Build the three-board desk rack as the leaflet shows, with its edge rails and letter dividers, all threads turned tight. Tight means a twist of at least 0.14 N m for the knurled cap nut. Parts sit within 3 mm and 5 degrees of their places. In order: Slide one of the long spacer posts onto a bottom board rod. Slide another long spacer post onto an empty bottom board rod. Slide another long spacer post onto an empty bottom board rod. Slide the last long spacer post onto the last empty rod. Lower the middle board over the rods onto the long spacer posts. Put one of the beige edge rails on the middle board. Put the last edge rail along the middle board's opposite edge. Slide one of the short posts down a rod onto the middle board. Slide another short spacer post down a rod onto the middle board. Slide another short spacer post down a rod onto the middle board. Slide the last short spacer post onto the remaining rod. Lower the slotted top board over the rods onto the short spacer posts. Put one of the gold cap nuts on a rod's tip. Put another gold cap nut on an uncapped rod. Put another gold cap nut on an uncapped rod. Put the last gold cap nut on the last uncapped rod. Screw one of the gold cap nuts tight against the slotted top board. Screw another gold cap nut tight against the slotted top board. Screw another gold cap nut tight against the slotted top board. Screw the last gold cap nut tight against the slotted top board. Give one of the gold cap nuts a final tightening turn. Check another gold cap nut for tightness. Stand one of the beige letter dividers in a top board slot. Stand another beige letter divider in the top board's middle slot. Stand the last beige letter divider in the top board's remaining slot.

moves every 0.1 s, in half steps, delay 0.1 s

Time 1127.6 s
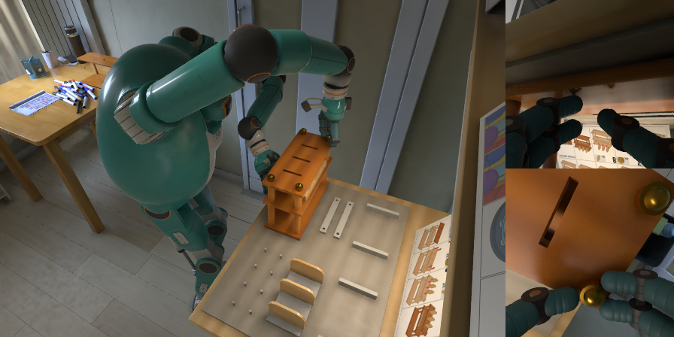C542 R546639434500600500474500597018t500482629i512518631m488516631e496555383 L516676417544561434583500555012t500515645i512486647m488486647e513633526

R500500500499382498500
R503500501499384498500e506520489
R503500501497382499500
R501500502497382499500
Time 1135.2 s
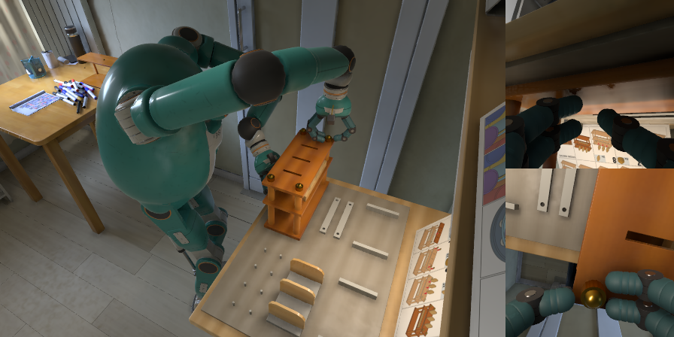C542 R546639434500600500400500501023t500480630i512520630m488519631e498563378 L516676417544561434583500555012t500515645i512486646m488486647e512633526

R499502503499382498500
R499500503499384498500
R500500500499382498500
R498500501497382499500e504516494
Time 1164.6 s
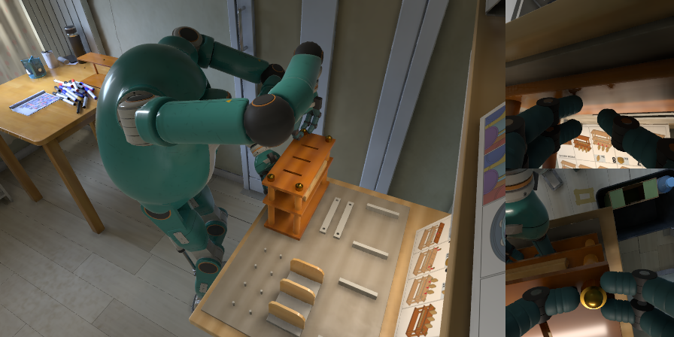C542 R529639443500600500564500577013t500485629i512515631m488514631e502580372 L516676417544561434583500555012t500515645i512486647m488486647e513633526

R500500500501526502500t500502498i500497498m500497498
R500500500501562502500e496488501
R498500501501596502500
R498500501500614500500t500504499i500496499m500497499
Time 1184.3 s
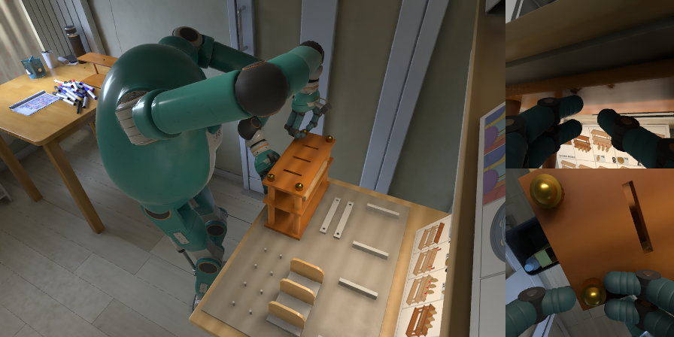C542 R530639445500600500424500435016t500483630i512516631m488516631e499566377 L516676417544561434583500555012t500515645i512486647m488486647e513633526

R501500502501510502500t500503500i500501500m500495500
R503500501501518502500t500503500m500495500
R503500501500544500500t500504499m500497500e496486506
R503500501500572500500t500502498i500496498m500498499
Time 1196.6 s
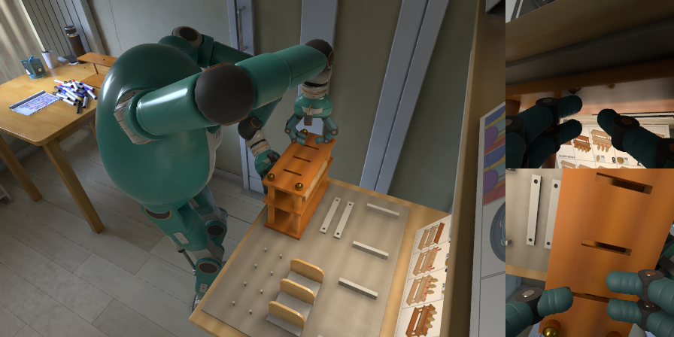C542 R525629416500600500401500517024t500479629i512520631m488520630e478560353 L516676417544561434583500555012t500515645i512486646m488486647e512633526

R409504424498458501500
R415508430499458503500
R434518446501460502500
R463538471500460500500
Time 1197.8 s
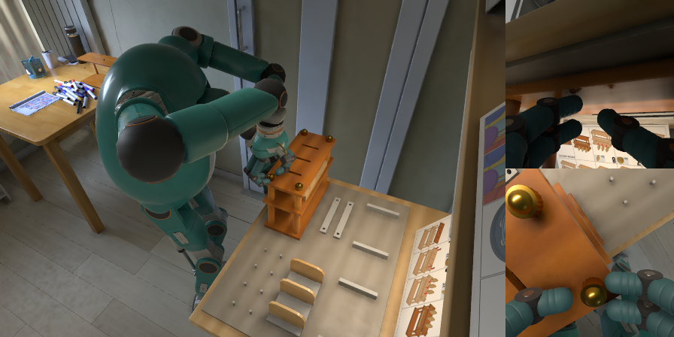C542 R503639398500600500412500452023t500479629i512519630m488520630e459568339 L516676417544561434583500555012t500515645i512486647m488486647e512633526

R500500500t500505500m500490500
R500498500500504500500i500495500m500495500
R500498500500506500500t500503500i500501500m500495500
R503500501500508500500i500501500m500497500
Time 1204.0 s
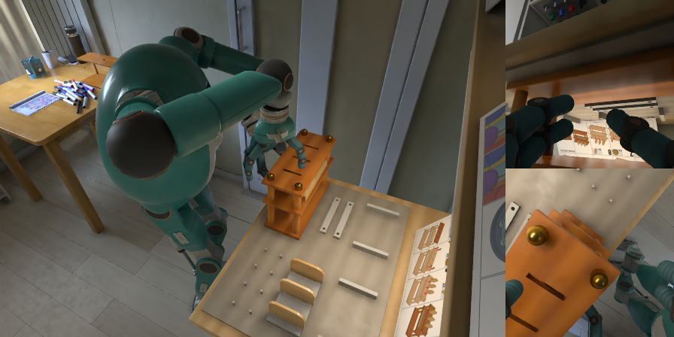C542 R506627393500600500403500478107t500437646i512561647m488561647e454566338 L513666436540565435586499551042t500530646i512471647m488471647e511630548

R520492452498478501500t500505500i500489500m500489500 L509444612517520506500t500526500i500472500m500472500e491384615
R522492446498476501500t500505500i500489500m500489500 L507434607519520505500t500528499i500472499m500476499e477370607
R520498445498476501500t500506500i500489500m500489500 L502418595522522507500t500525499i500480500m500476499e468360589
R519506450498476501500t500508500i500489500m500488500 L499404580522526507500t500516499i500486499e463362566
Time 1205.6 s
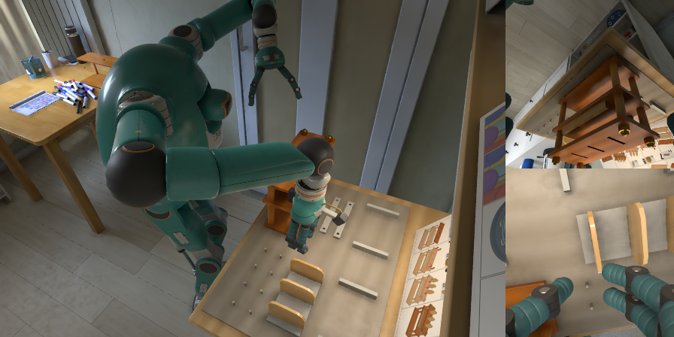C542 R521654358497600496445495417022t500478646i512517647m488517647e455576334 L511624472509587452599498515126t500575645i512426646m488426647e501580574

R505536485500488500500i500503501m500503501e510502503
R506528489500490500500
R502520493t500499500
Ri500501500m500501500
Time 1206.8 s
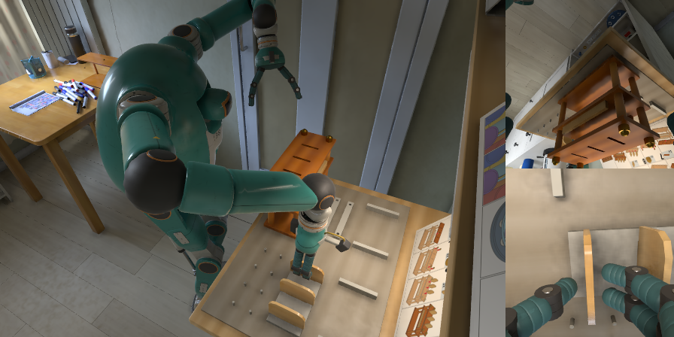C542 R522671355497600496452495412020t500481645i512518647m488518647e459580335 L511624472509587452599498515126t500575645i512426646m488426647e501580574

hold
hold
Ri500499500m500499500
Rt500504500i500495500m500495500
hold
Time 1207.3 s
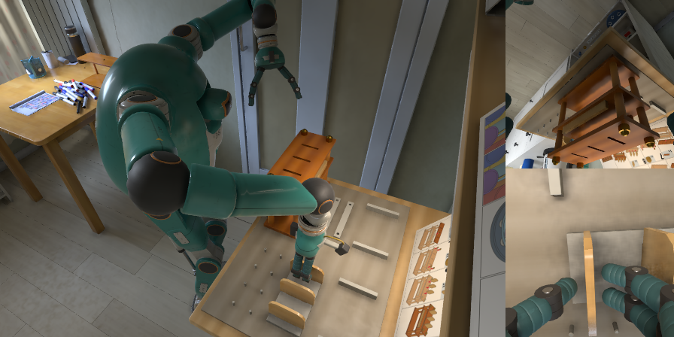C542 R522672355497600496452495412019t500481645i512517647m488517647e460580335 L511624472509587452599498515126t500575645i512426646m488426647e501580574

Rt500504500i500495500m500495500
Rt500504500i500495500m500494500
Rt500504500i500495500m500495500
Rt500504500i500495500m500494500
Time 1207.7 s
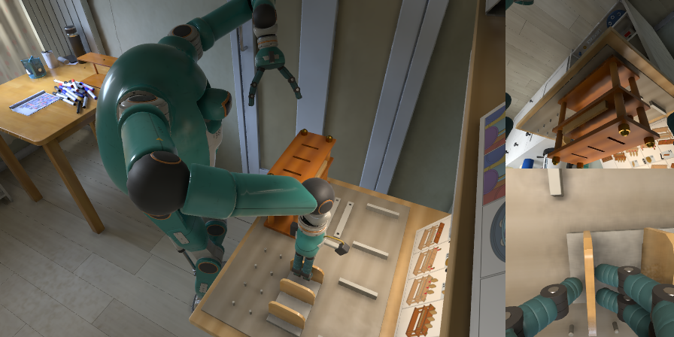C542 R522672355497600496452495412007t500487645i512511647m488510647e460580335 L511624472509587452599498515126t500575645i512426646m488426647e501580574

Rt500504500i500495500m500494500
Rt500499500i500495500
Rt500507497i500495497m500494497
Rt500518490i500487493m500487492
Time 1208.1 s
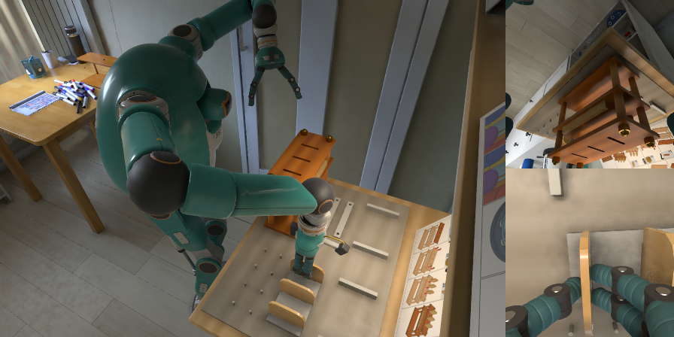C542 R522672355497600496452495412003t500487646i512507647m488507647e460580335 L511624472509587452599498515126t500575645i512426646m488426647e501580574

Rt500529483i500481489m500480488
Rt500529483i500480489m500479488
R501484502t500527484
R500458504
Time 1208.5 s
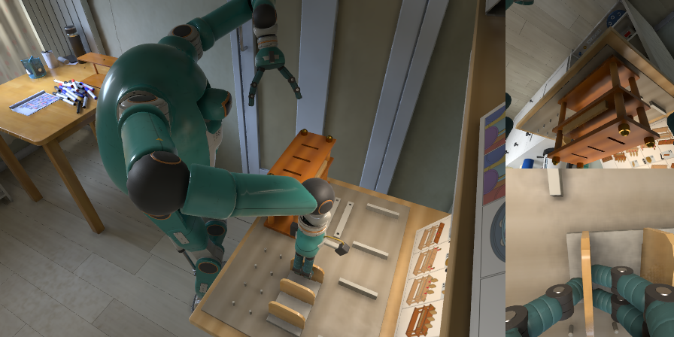C542 R522671355497600496452495412000t500490644i512507646m488507646e459580334 L511624472509587452599498515126t500575645i512426646m488426647e501580574

R499426520499502498500
R495402543
R494388558
R494384562e497466510
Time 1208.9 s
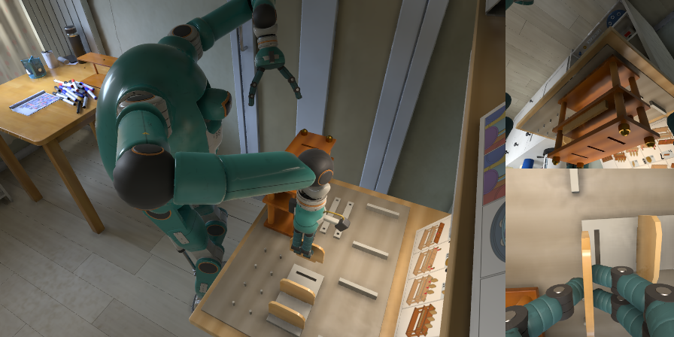C542 R521651362499600495451495413000t500490644i512507646m488507646e455575335 L511624472509587452599498515126t500575645i512426646m488426647e501580574

R496384562500502500500e503462514
R495386560499502498500
R493386560
R494392562
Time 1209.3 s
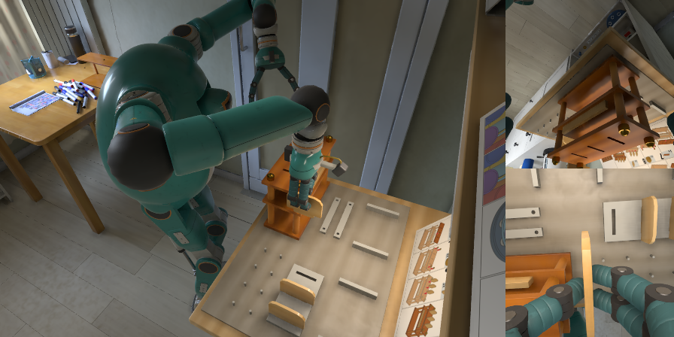C542 R520626375500600494450495413000t500490644i512507646m488507646e456568338 L511624472509587452599498515126t500575645i512426646m488426647e501580574

R496416562500502500500
R496452562
R493496571e531476525
R491530589500500500500e544482530
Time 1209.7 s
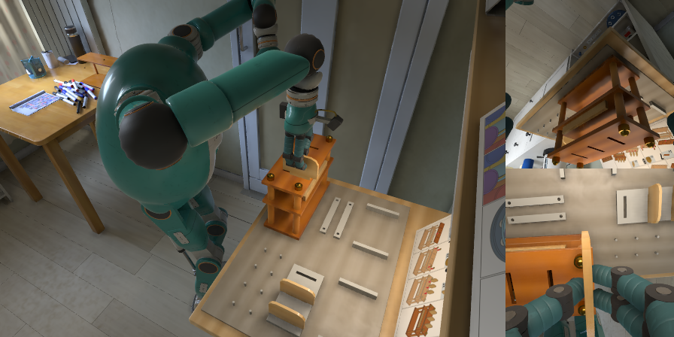C542 R518615389501600494450495414000t500490644i512507646m488507646e462562342 L511624472509587452599498515126t500575645i512426646m488426647e501580574

R491544587
R494544567499502498500
R495530538
R497514514
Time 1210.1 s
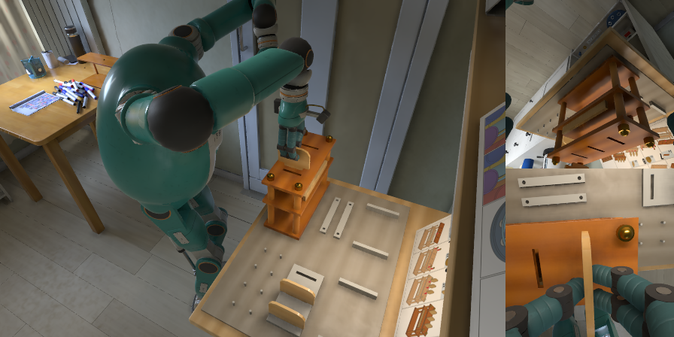C542 R517624403501600493449494414000t500490644i512507646m488507646e470561348 L511624472509587452599498515126t500575645i512426646m488426647e501580574

hold
R500500500
hold
R499502498500498500500
R500506496
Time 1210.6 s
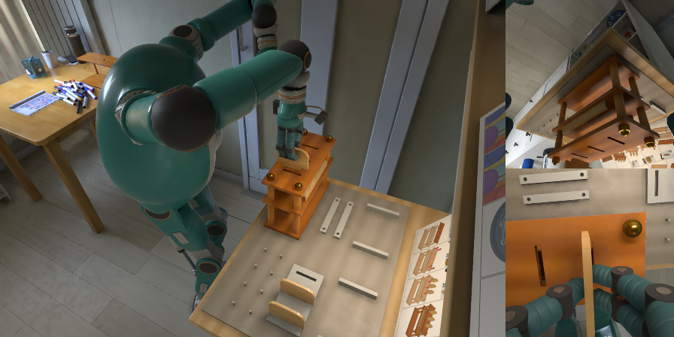C542 R517624404502600493449495414000t500490644i512507646m488507646e470561348 L511624472509587452599498515126t500575645i512426646m488426647e501580574

R500510494498498501500
R499510492498498501500
R498508494
R499506498
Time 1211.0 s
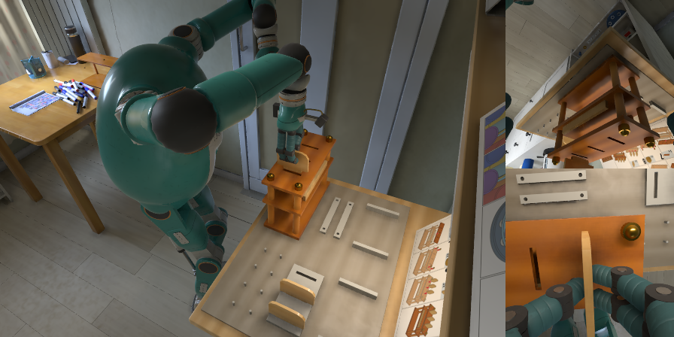C542 R517626402501600492450494413000t500490644i512507646m488507646e470562347 L511624472509587452599498515126t500575645i512426646m488426647e501580574

hold
hold
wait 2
R501500502
hold
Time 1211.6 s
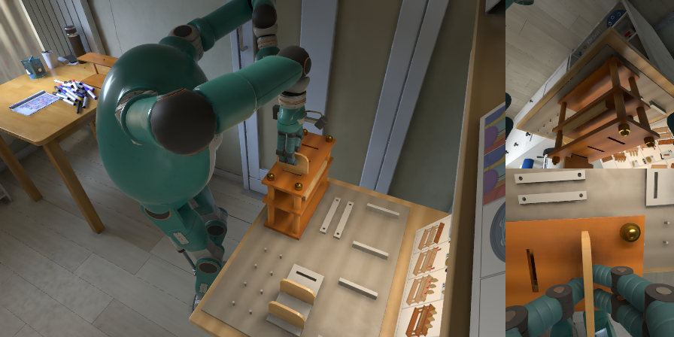C542 R516626402501600492450494413000t500490644i512507646m488507646e470562347 L511624472509587452599498515126t500575645i512426646m488426647e501580574

hold
R500502500
R500506500
hold
hold
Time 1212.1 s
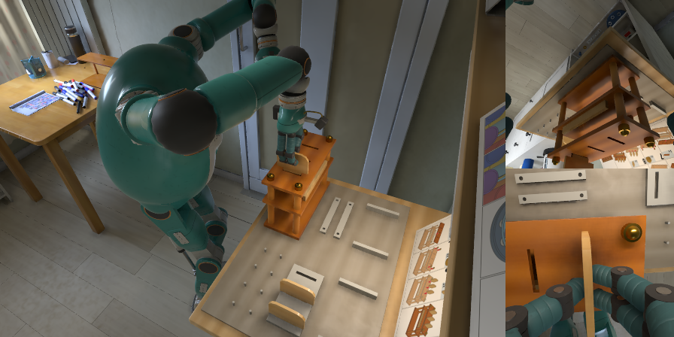C542 R517627402502600492450494413000t500490644i512507646m488507646e471562347 L511624472509587452599498515126t500575645i512426646m488426647e501580574

R499500498
R499496498
R500496500497498497500
R498498501
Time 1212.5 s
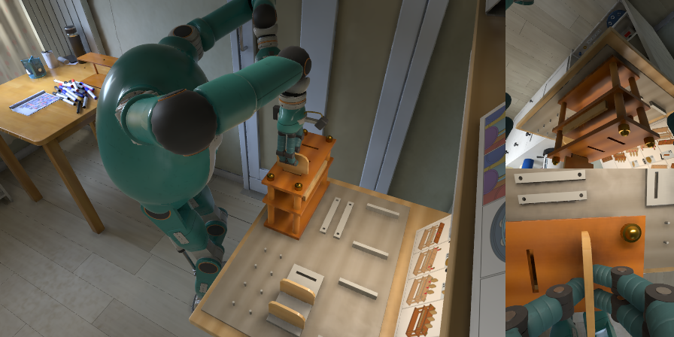C542 R517626402502600492450494413000t500490644i512507646m488507646e470562347 L511624472509587452599498515126t500575645i512426646m488426647e501580574

R498500501
R500502500499500498500
hold
hold
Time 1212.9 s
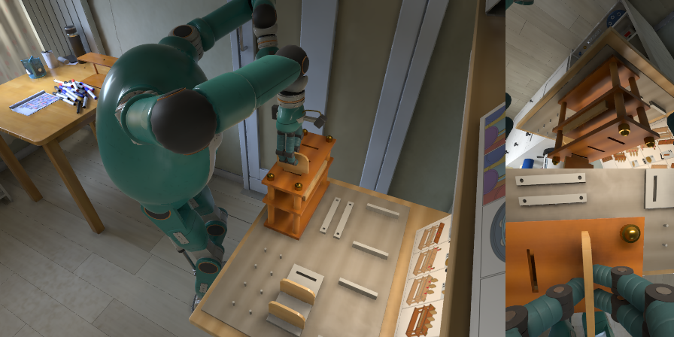C542 R517627402504599490451493413000t500490644i512507646m488507646e470562347 L511624472509587452599498515126t500575645i512426646m488426647e501580574

hold
R500498500501500502500
R502498499501502504500
Ri500479488
R502502499499500503500
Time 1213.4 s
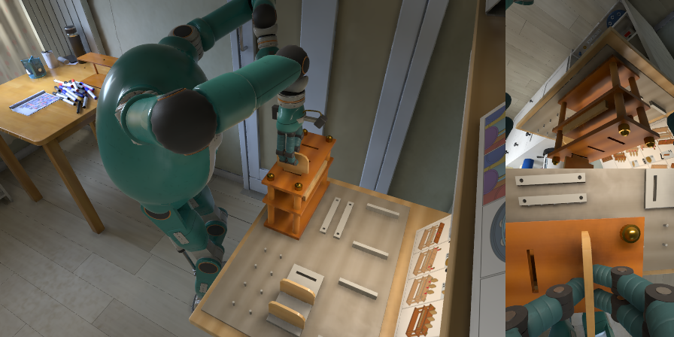C542 R517626402502600491450493413000t500490644i512507646m488507646e471562347 L511624472509587452599498515126t500575645i512426646m488426647e501580574

R500504500
R500504500
R500504500
hold
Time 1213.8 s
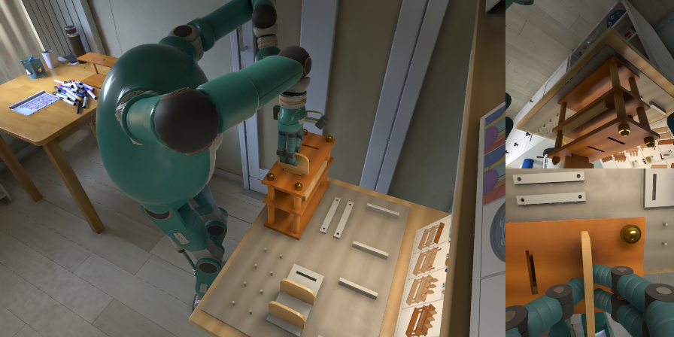C542 R517627402501600490451492413000t500490644i512507646m488507646e471562347 L511624472509587452599498515126t500575645i512426646m488426647e501580574

hold
hold
R500502500503500503500
R498502501504500505500
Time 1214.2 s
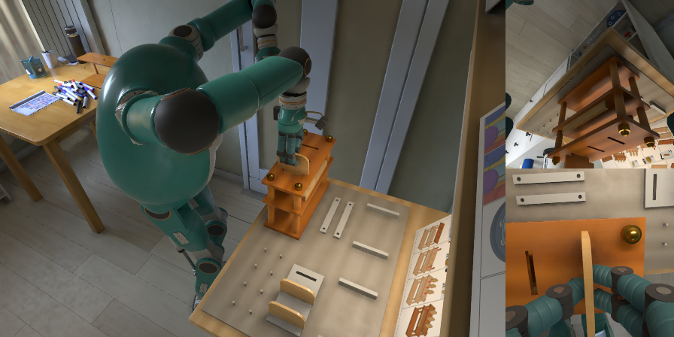C542 R517627402501600491451493413000t500490644i512507646m488507646e471562347 L511624472509587452599498515126t500575645i512426646m488426647e501580574

R499506498505500507500
R501508497
R502508499
R500508500
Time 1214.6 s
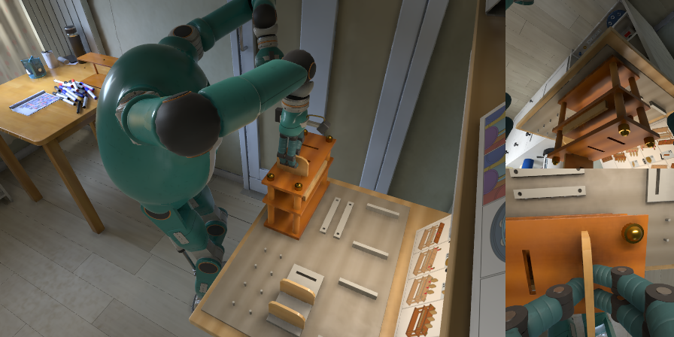C542 R517629402497600493451493413000t500490644i512507646m488507646e472563347 L511624472509587452599498515126t500575645i512426646m488426647e501580574

R500506500
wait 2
Rt500514493i500489495m500489495
Rt500499500i500499500m500499500
Rt500498500i500501500m500501500
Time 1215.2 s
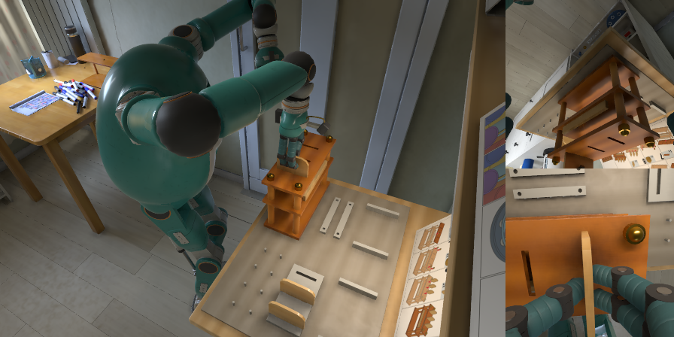C542 R517629402497600493451493413001t500489644i512507646m488507646e472564347 L511624472509587452599498515126t500575645i512426646m488426647e501580574

Rt500498500i500503500m500503500
Rt500497500i500504500m500504500
R500502500t500493500i500509500m500509500
Rt500493500
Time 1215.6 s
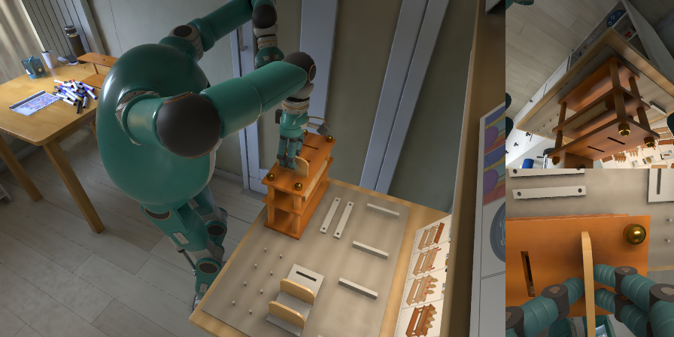C542 R517630402497600493451493413010t500485645i512512646m488512646e472564347 L511624472509587452599498515126t500575645i512426646m488426647e501580574

Rt500496501
Rm500503500
hold
R500484500
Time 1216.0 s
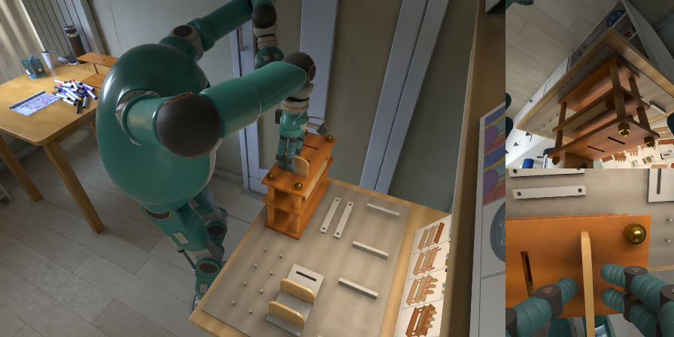C542 R517630402498600493451493413020t500481645i512517646m488517646e472564347 L511624472509587452599498515126t500575645i512426646m488426647e501580574

R500456500
R500440500e490478506
R500442496e487478505
R501458474501500502500
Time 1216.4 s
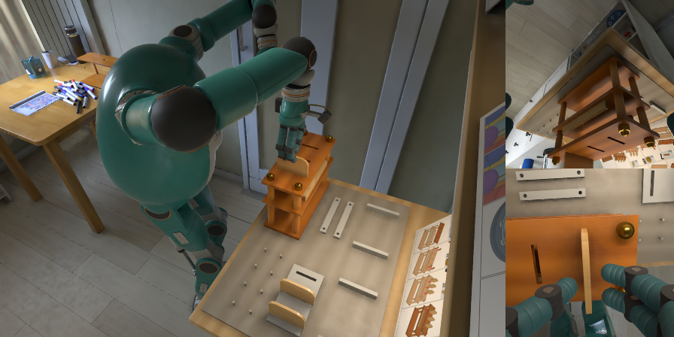C542 R517619402498600493451493413020t500481645i512518646m488518646e470560348 L511624472509587452599498515126t500575645i512426646m488426647e501580574

R499478441 L500500500
R497506413
R496530405
R496552405
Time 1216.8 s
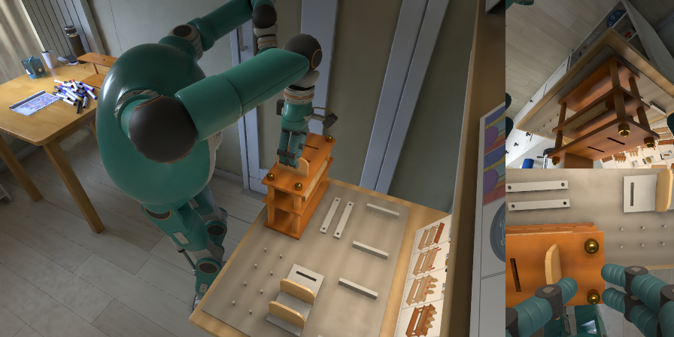C542 R516619386497600494451493413020t500481646i512518646m488518646e461564341 L511624472509587451599498515126t500575645i512426646m488426647e501580574

R496568412499498498500
R496578412
R496582412
R496580412
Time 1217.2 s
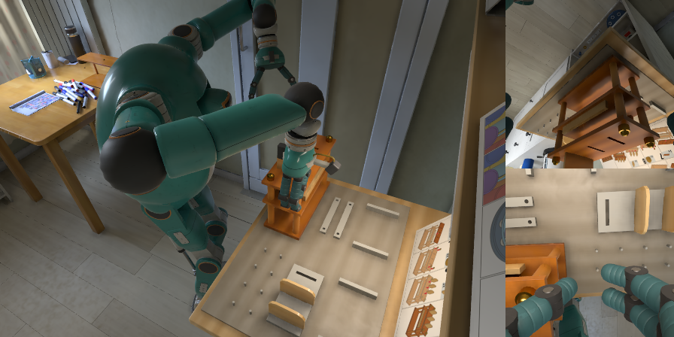C542 R516635367497600495452494413020t500481646i512518646m488518646e451572335 L511624472509587451599498515126t500575645i512426646m488426647e501580574

R497580413
R497578413
R496580412
R497574426
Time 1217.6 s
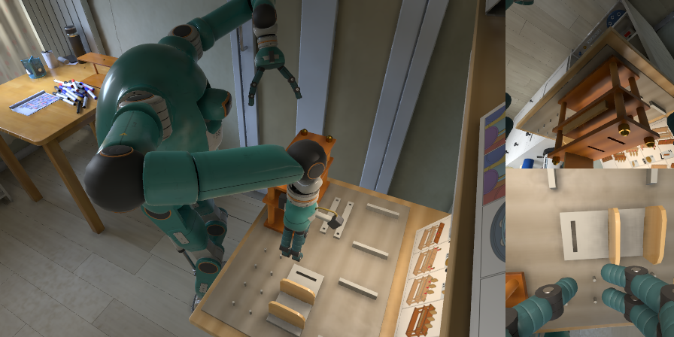C542 R515652348497600495452494413020t500481645i512518646m488518646e446576332 L511624472509587451599498515126t500575645i512426646m488426647e501580574

R497560452499498498500e497508499
R497540475e501502502
R501516491e503500501
R502504499500500500500e503500501
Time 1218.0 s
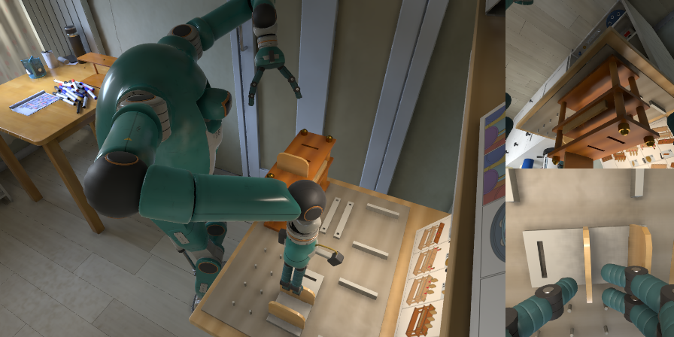C542 R515661341497600495452494412020t500481645i512518646m488518646e447577332 L511624472509587452599498515126t500575645i512426646m488426647e501580574

hold
hold
hold
R499524503
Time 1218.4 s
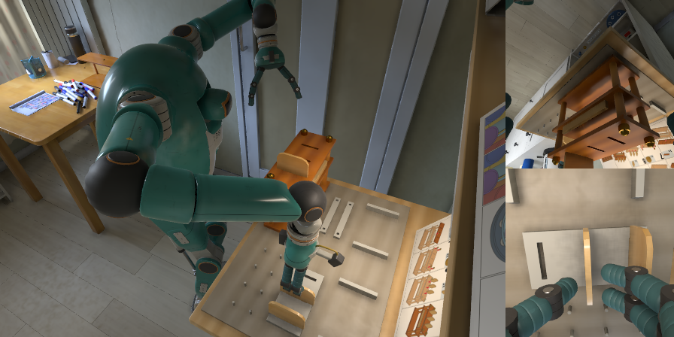C542 R515661341497600495452495412020t500481645i512518646m488518646e447577332 L511624472509587452599498515126t500575645i512426646m488426647e501580574

R499544503
R498550501
R500542500
R500526500
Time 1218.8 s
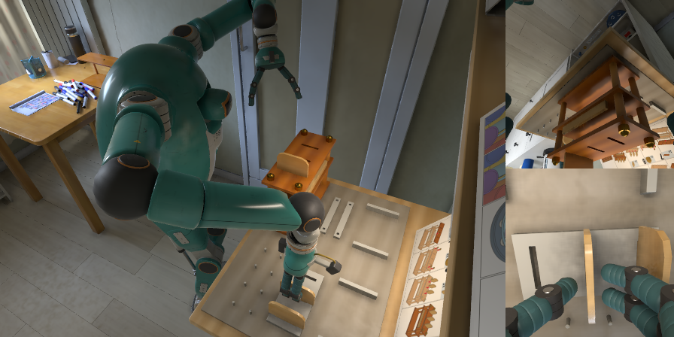C542 R515671342497600495452494412020t500481645i512518646m488518646e450579332 L511624472509587452599498515126t500575645i512426646m488426647e501580574

hold
hold
hold
Rt500505500i500496500m500495500
hold
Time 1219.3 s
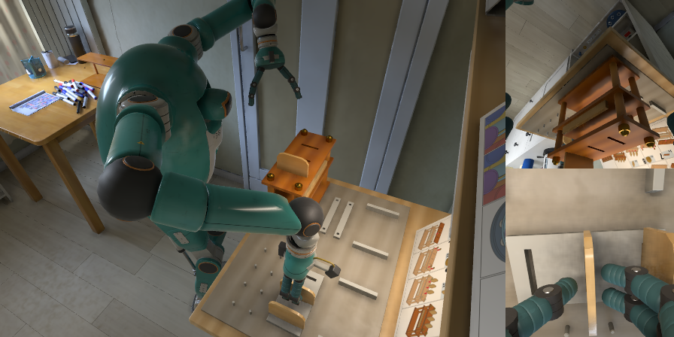C542 R515672342497600495452495412018t500482646i512517646m488517646e450580332 L511624472509587452599498515126t500575645i512426646m488426647e501580574

Rt500505500i500496500
Rt500505500i500496500m500495500
Rt500505500i500496500m500495500
Rt500505500i500496500m500495500
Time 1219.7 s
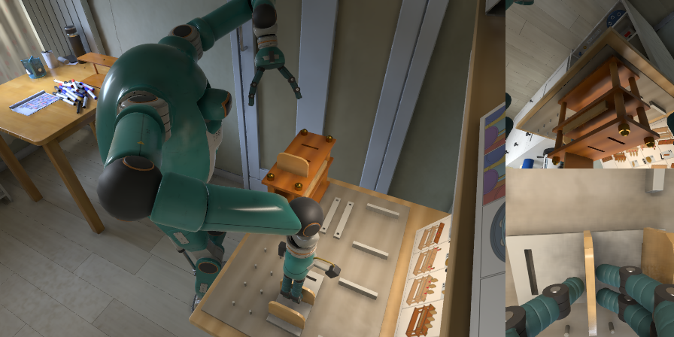C542 R515672342497600495452495412006t500488646i512512646m488511647e450580332 L511624472509587452599498515126t500575645i512426646m488426647e501580574

R500500500500502500500t500505500i500496500m500495500
Rt500500499i500496500m500499500
Rt500506497i500496499m500495498
Rt500517490i500488494m500486493
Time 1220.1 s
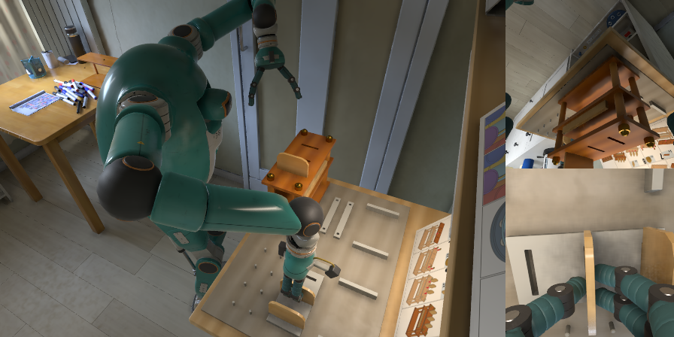C542 R515672342497600495452495413003t500489646i512509647m488509647e450580332 L511624472509587452599498515126t500575645i512426646m488426647e501580574

Rt500528484i500481490m500479489
Rt500529482i500479489m500477488
R501488502i500480489
R501464504t500527483
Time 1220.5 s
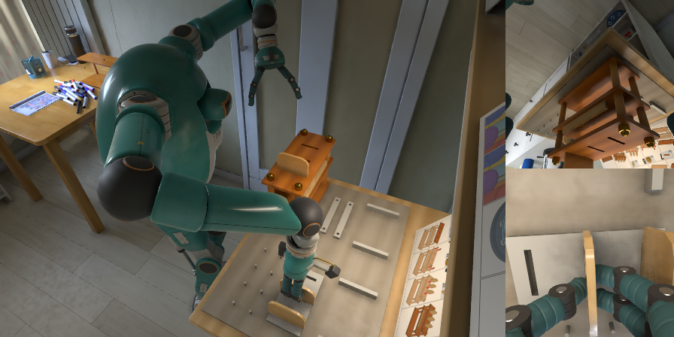C542 R515671342497600495452494413000t500492644i512509646m488508646e450580332 L511624472509587452599498515126t500575645i512426646m488426647e501580574

R503436520
R506412545
R509400563500500500500
R510396571
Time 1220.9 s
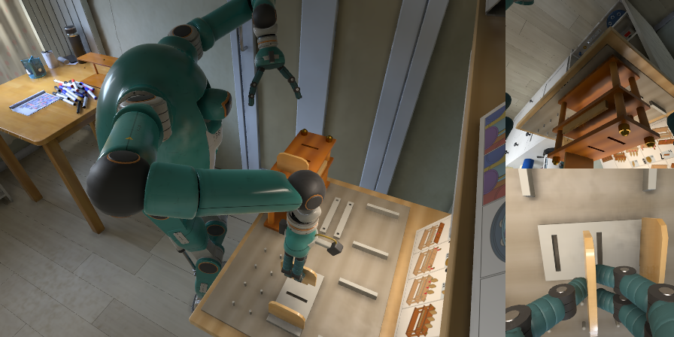C542 R516654350498600495452495413000t500492644i512509646m488508646e447576332 L511624472509587452599498515126t500575645i512426646m488426647e501580574

R511396573500500500500
R510398571e520470512
R509398569e524466519
R510396571502500499500
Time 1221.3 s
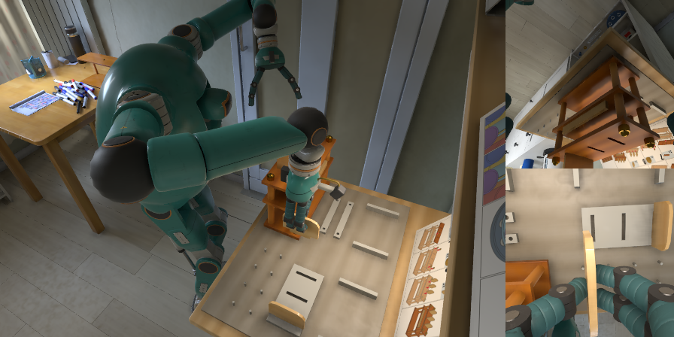C542 R518631365499600494452495413000t500492644i512509646m488508646e451570335 L511623472510587451599497515126t500575645i512426646m488426647e500579574

R511400573500502500500
R513398572
R514412580e546456536
R514438597500500500500
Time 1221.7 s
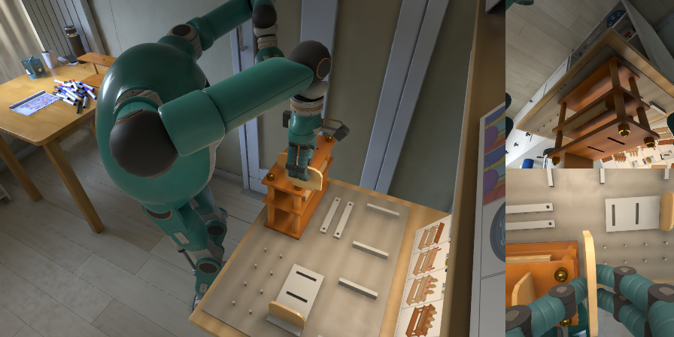C542 R520610381500600494451495413000t500492644i512509646m488508646e460562341 L511624472509587452599498515126t500575645i512426646m488426647e500580574

R514468610499500498500
R517490616
R516528608
R513570589e557498542
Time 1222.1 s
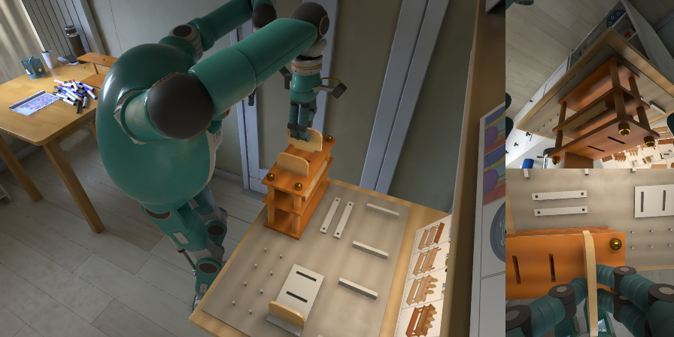C542 R523608405501600493451494413000t500492644i512509646m488508646e473557352 L511624472509587452599498515126t500575645i512426646m488426647e501580574

R509586567
R506574543501502497500t500526484i500479489m500477488
R503548525
R499522509
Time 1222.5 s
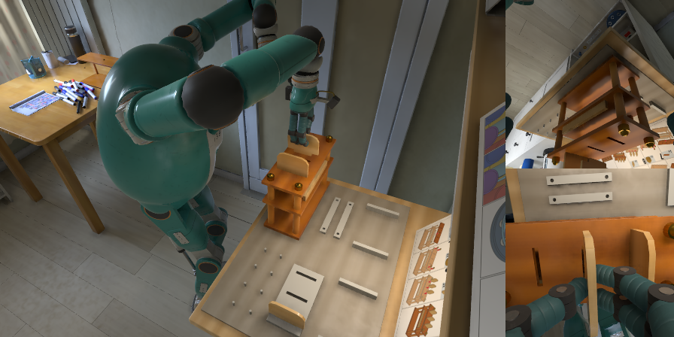C542 R524623415501600493450495414000t500492644i512509646m488508646e481559357 L511624472509587452599498515126t500575645i512426646m488426647e501580574

hold
hold
hold
R500504500498500501500
R500508500494498502500
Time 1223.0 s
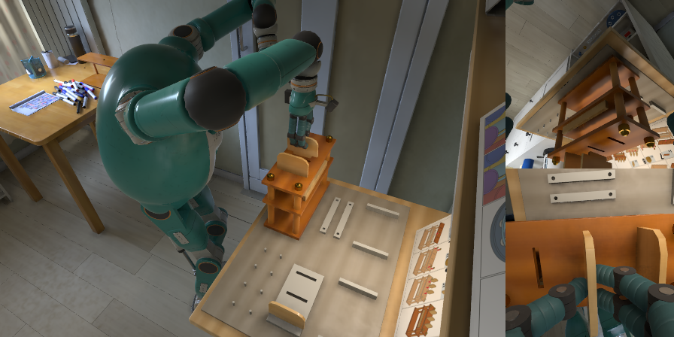C542 R524624416502600493450495414000t500492644i512509646m488508646e481559357 L511624472509587452599498515126t500575645i512426646m488426647e501580574

R501510502494498502500
R501508502494500502500
R500506500
R500504500
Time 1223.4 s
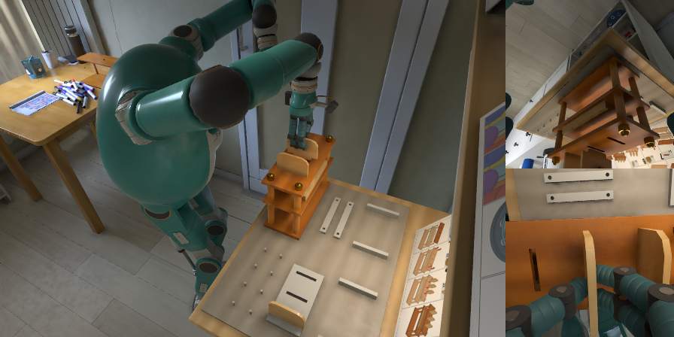C542 R524626416500599489450491414000t500492644i512509646m488508646e483559359 L511624472509587452599498515126t500575645i512426646m488426647e501580574

hold
hold
hold
R500504500
R500506500
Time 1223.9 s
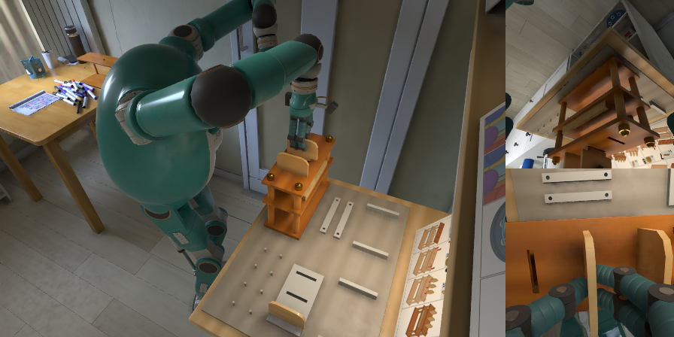C542 R524626416500599489450491414000t500492644i512509646m488508646e484560359 L511624472509587452599498515126t500575645i512426646m488426647e501580574

hold
hold
hold
R500502500501500502500
R500502500504500505500
